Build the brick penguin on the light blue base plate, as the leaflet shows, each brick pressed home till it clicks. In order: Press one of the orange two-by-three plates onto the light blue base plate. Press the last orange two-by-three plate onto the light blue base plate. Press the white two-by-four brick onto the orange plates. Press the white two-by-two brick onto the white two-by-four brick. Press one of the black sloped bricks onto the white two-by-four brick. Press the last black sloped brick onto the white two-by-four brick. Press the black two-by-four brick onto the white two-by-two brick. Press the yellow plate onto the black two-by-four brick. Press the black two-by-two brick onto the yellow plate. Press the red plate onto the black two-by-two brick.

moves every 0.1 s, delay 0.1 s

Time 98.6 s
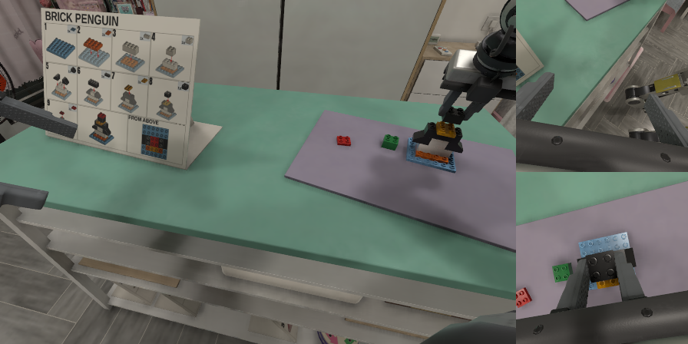C542 R601562364520590539589500455030e620539283 L442547306575562524526507404110e385557239

hold
hold
R500503499
R499507499
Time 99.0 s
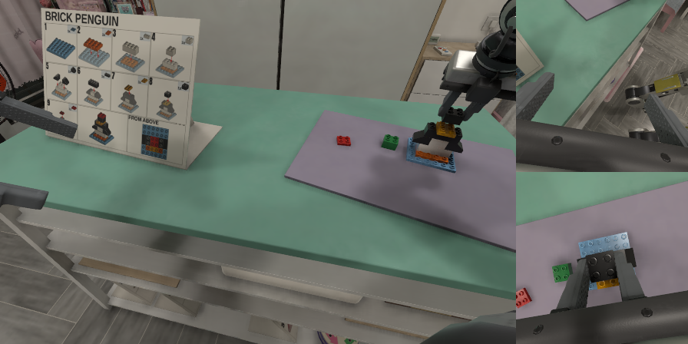C542 R601563364520590539589500455030e620540282 L443547306575562524526507404110e385557239

R500508500
R500507500
R500508500499500500500
R500509500
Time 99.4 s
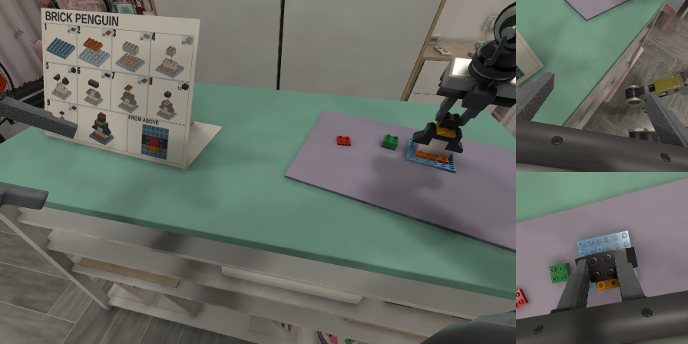C542 R601566364520590539589500455030e620540282 L443547306575562525526507404110e385557239

R501512499498500501500
R501513499
R501513499
R501512500
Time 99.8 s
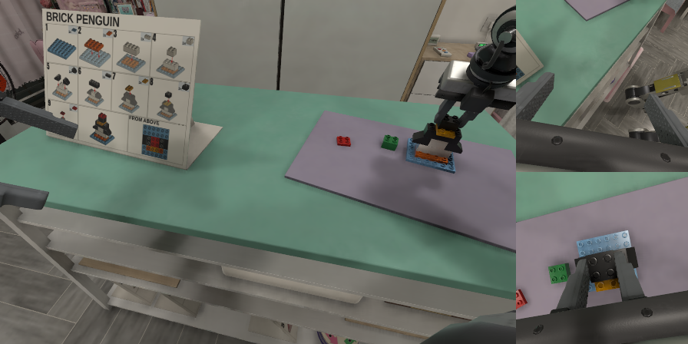C542 R601566365520590539589500455030e620541282 L443547306575561525526507404110e385558239

R500507500
R500502500499500500500
hold
R500501500
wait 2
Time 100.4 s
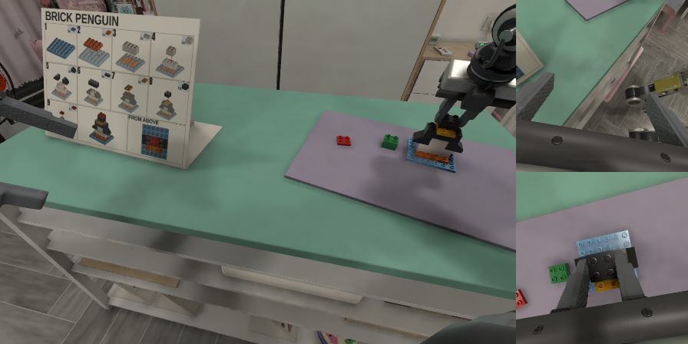C542 R601566364520590539589500455030e620541282 L442546306575562524526507404110e385557239

R500501500500500500515
R500501500500500500513
hold
R500500500
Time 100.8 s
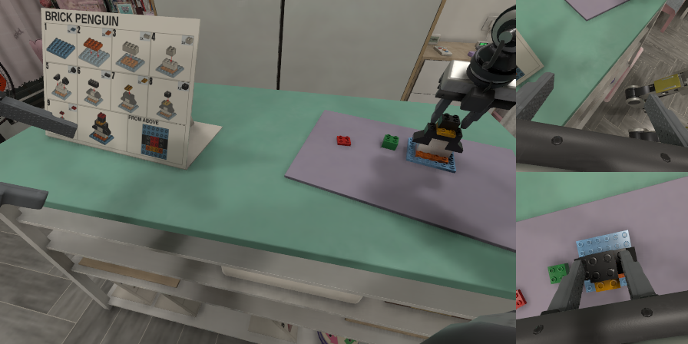C542 R601567364520590539589500455043e620541282 L443546306575562524526507404110e385557239

R500494500
R500483500
R492477502500498500500
R477480507501496500500
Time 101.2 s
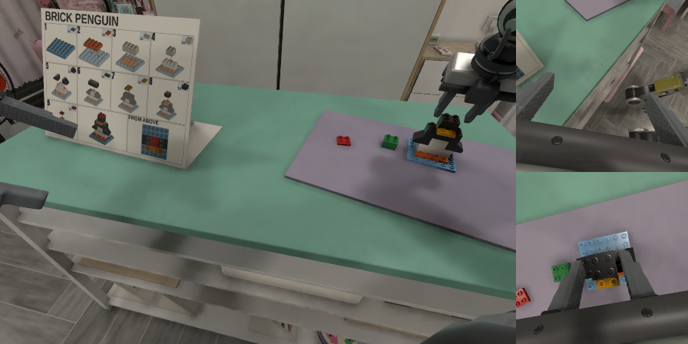C542 R600561365519590539590500456043e619539284 L443546306575562524526507404110e385557239

R465490511501494499500
R459503513502493499500
R457513513502493500500
R456518513501493500500
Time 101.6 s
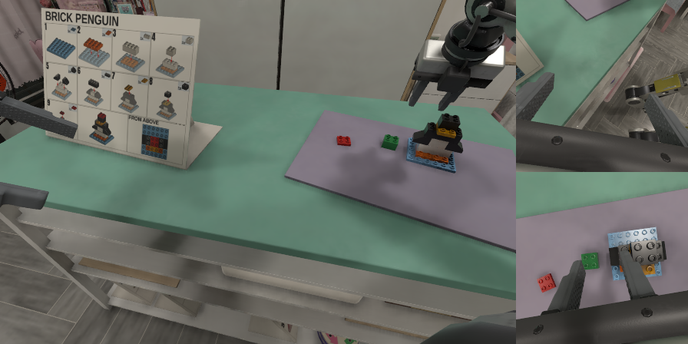C542 R583561370516589543594500465043e616530291 L443547306575562524526507404110e385557239

R457520513501493500500
R458522512502493500500
R460522512502493500500
R462522511502493500500
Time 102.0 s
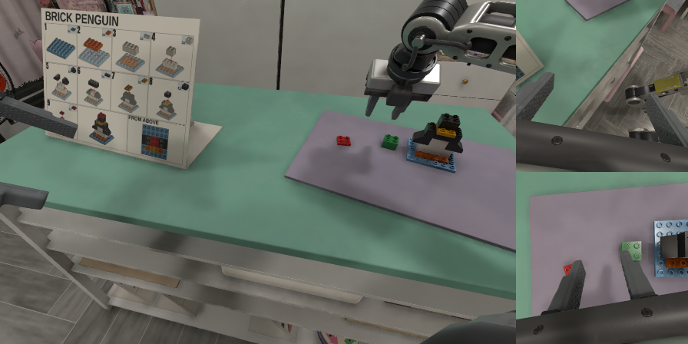C542 R565570375513588546597499474043e609521299 L443547306575562524526507404110e385557239

R468520509502493500506
R476516507502494500500e486487512
R486510505501496500500e491490507
R494503502e496495503
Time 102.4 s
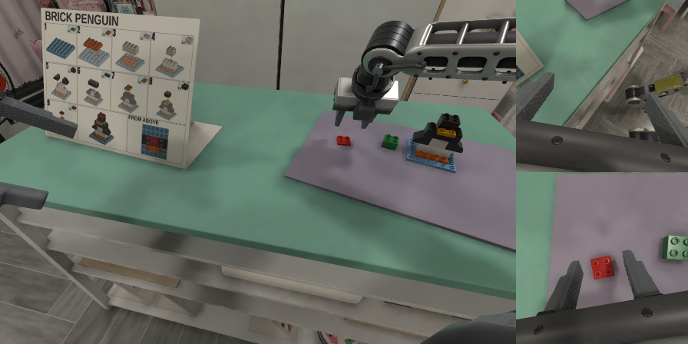C542 R554576378509587549598499482049e603516305 L443546306575562524526507404110e385557239

hold
hold
hold
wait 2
R501513500
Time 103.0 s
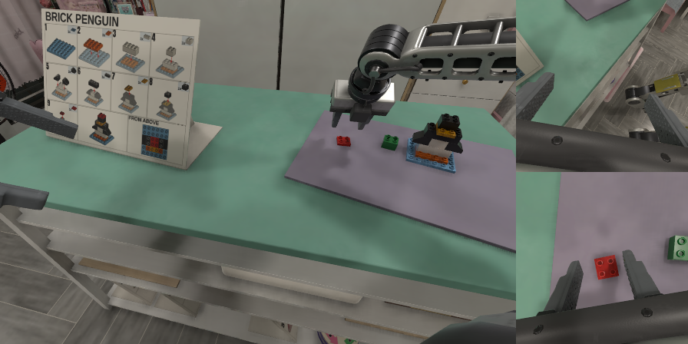C542 R554577378509587549598499483049e603516305 L443547306575562524526507404110e385557239

R501524500e497500503
R501524500e496498503
R500514500e498500502
R500507500e499500501
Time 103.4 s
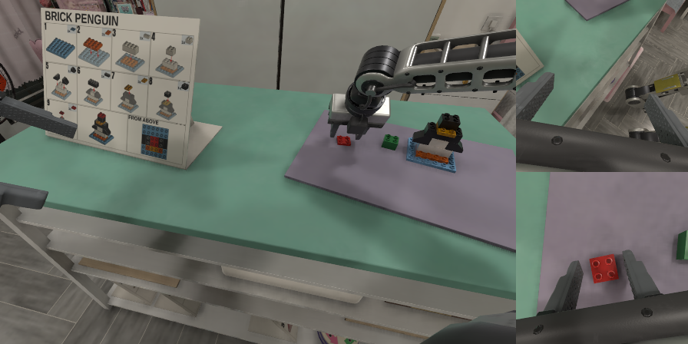C542 R554585378509587549598499483049e602516307 L442546306575562524526507404110e385557239

hold
R500500500
R500500500500500500486
hold
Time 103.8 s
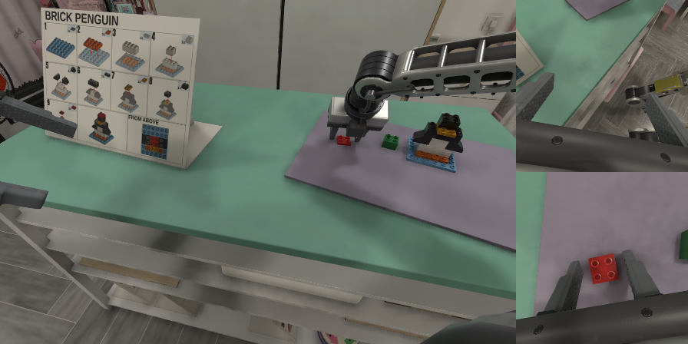C542 R554586378509587549598500483036e601516307 L443546306575562524526507404110e385557239

hold
hold
R500500500500500500465
hold
R501498499
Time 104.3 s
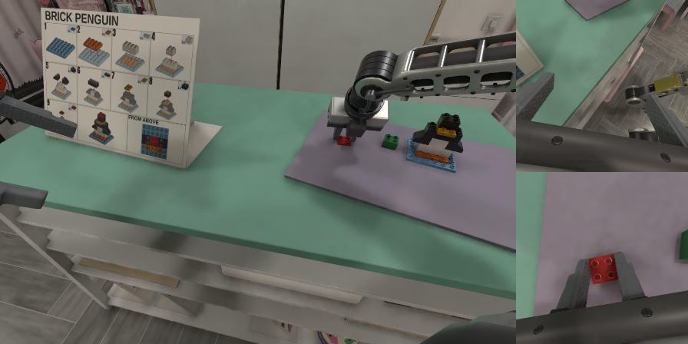C542 R554586378509587549598500483031e601516307 L443546306575562524526507404110e385557239

R504488498
R510477497
R523469494500503500500
R536467490500507500500
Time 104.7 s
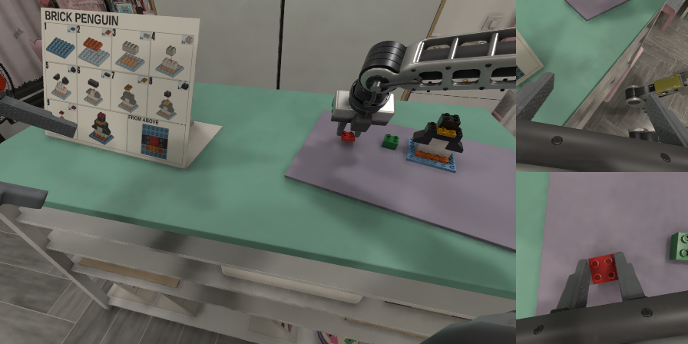C542 R556581377509587549598500483030e604516304 L443546306575562524526507404110e385557239

R543468488500508500500
R546470487500508500500
R548473487499509500500
R550476487499509499500
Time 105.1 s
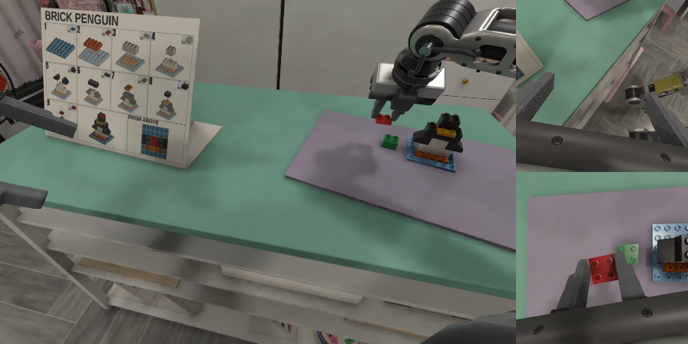C542 R576565372514587548596501471030e616529291 L443546306575561524526507404110e385557239

R550481486500509499500
R547486487500509499500e506528485
R538494489500508499500
R527501492499507499500
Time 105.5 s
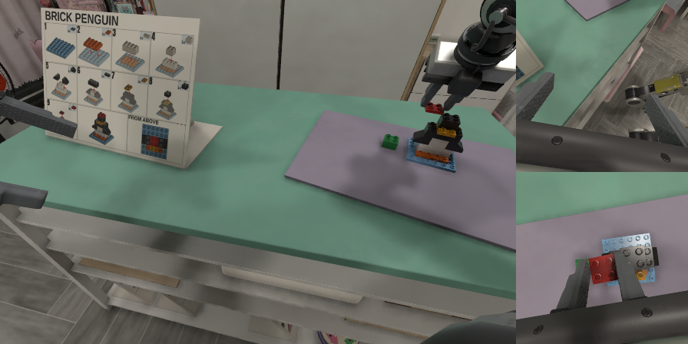C542 R594558367519587546592501461030e618540286 L442546306575562524526507404110e385557239

R515502497
hold
hold
hold
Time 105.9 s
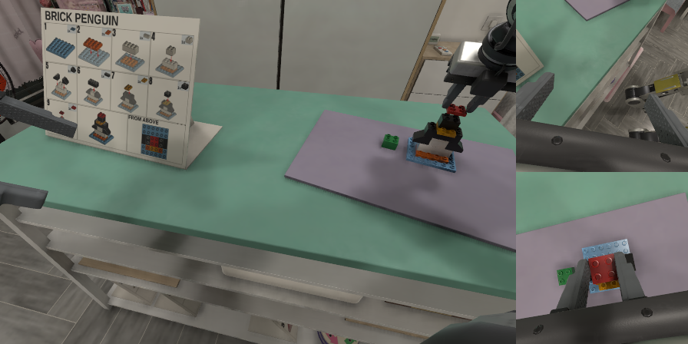C542 R602558365522587544589500455030e619543284 L443546306575562524526507404110e385557239

R500504500
R500507500
R500508501
R500507501500501500500
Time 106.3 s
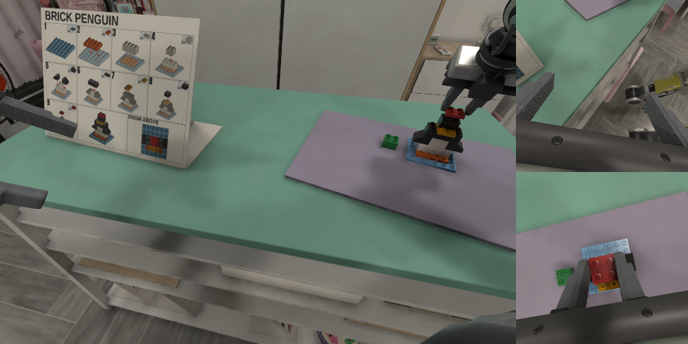C542 R602561365522587544589500455030e619544283 L443546306575562524526507404110e385557239

R500508500
R501512499499500500500
R501516499497500501500
R501515500
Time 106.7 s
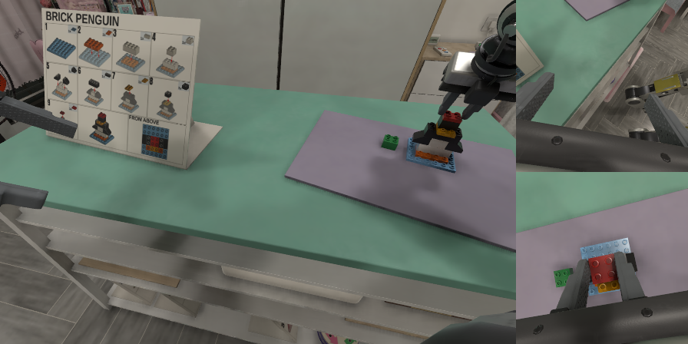C542 R602562365523587544589500455030e619545283 L443546306575561525526507404110e385557239

R501515500
R501514500
R501509500498500501500
R501503500499500501500
R501502500
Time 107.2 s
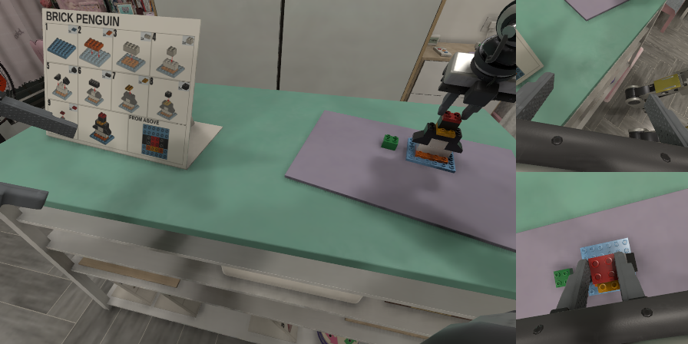C542 R602562365523587544589500455030e619545283 L443546306575561525526507404110e385557239

hold
hold
hold
R500502500500500500515
R500502500500500500513
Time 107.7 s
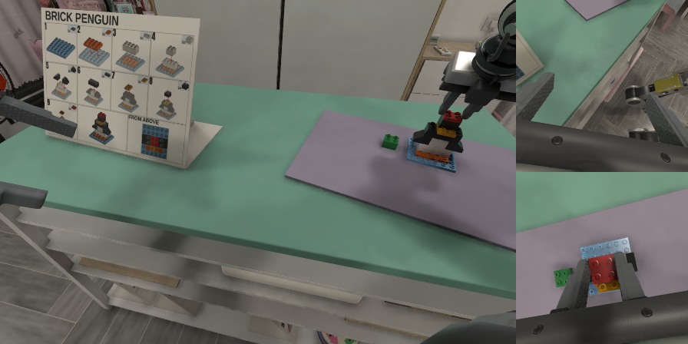C542 R602562365523587544589500454032e619545283 L443546306575562525526507404110e385557239

hold
hold
R500494500
R500485500
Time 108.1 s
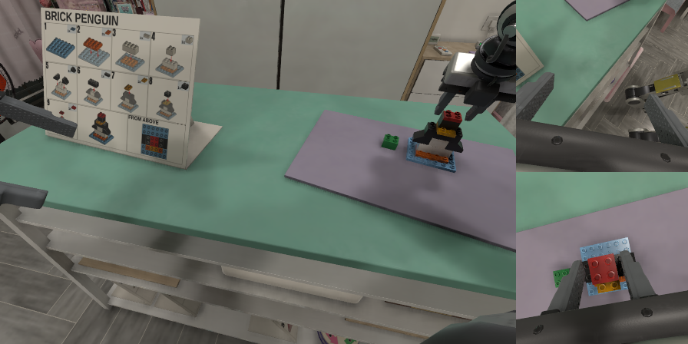C542 R602562365523587544589500455043e619545283 L443546306575562524526507404110e385557239

R497476492500500500540
R491472480500500500540
R486473471500500500540
R485475468500500500527
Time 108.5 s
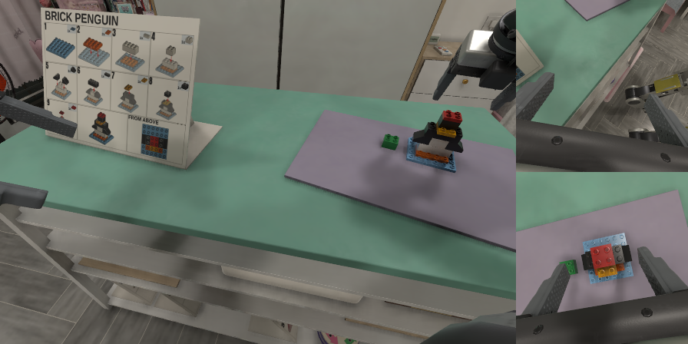C542 R599552359523587544589500455083e619543284 L443546306575562524526507404110e385557239

R486481470e501495498
R489487475e504489493
R490491480e505485491
R491493482e506485489
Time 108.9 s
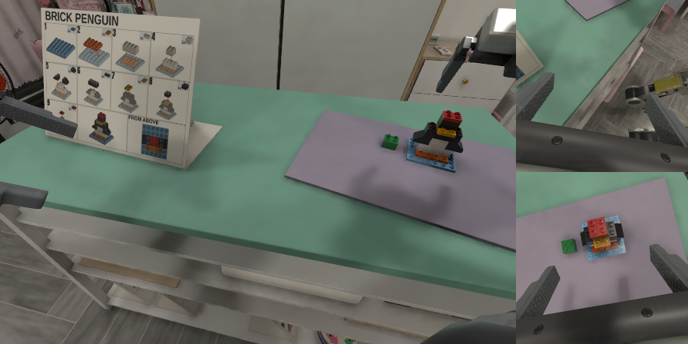C542 R593544346523587545589500455110e620541281 L443546306575562524526507404110e385557239

R491498483e505489489
R492502484e504496490
R496502490
hold
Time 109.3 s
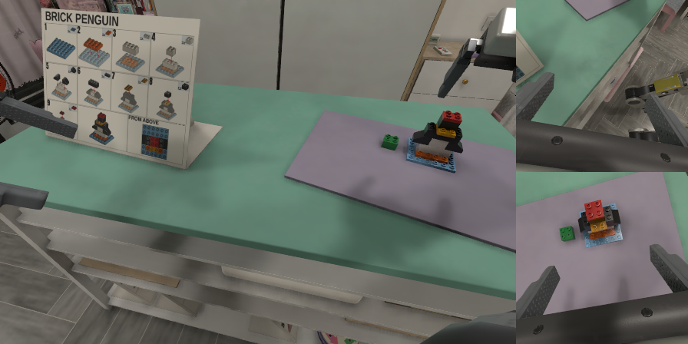C542 R590544340523587545589500455110e622538278 L443547306575562524526507404110e385557239

R500501500
hold
hold
hold
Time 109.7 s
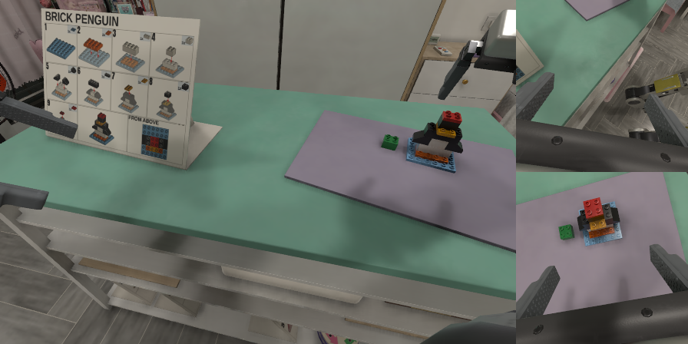C542 R590544340523587544589500455110e622538277 L443547306575562524526507404110e385557239

hold
hold
hold
hold
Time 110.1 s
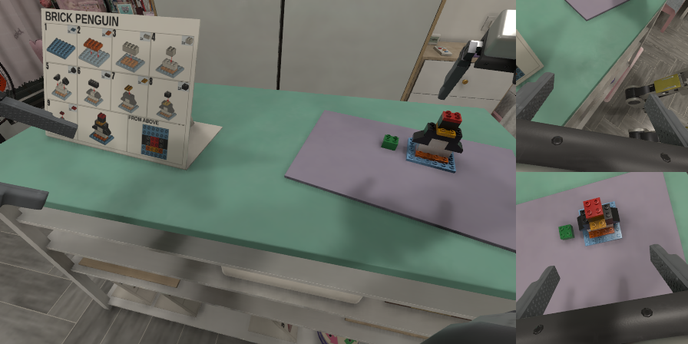C542 R590544340523587544589500455110e622538277 L443547306575562524526507404110e385557239

hold
hold
hold
hold
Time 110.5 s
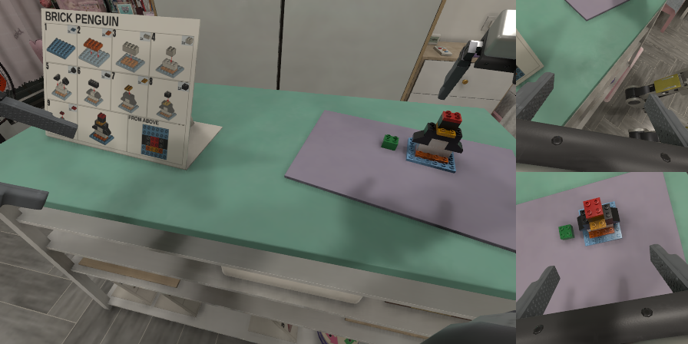C542 R590544340523587544589500455110e622538277 L443547306575562524526507404110e385557239

done
